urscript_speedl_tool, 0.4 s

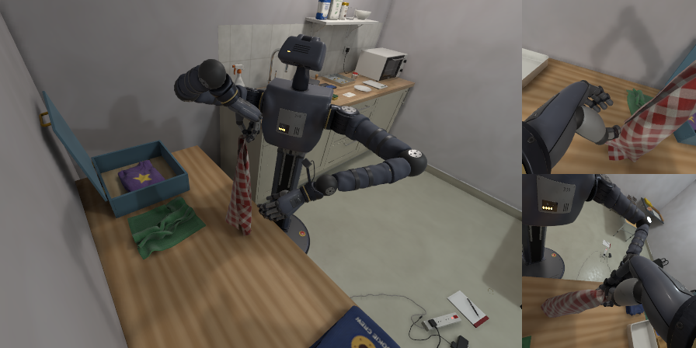R -10 403 707, 0 100 0, 98 0 19, 0, tips 13 45 123, 22 49 125, 3 48 125, -12 47 122, -28 49 109. L 70 626 629, -69 58 43, 53 0 85, 41, tips 15 -19 124, 21 -75 125, 4 -75 125, -13 -76 122, -28 -77 109. Base. Camera 1690, 5 62 78, 100 -9 0

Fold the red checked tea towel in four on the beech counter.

speedl(in_tool([0.000, 0.000, 0.000, 0.00, 0.00, 0.00]), a=5) # right
rq_move(255) # right
set_thumb([0.000, 0.000, 0.000]) # right
set_index([0.000, 0.000, 0.000]) # right
set_middle([0.000, 0.000, 0.000]) # right
set_ring([0.000, 0.000, 0.000]) # right
set_little([0.000, 0.000, 0.000]) # right
speedl(in_tool([0.002, 0.000, 0.004, 0.00, 0.01, 0.00]), a=5) # left
rq_move(164) # left
set_thumb([0.000, -0.012, 0.000]) # left
set_index([0.000, 0.009, 0.000]) # left
set_middle([0.000, 0.010, 0.000]) # left
set_ring([0.000, 0.011, 0.000]) # left
set_little([0.000, 0.013, 0.000]) # left
set_base([0.000, 0.000, 0.000])
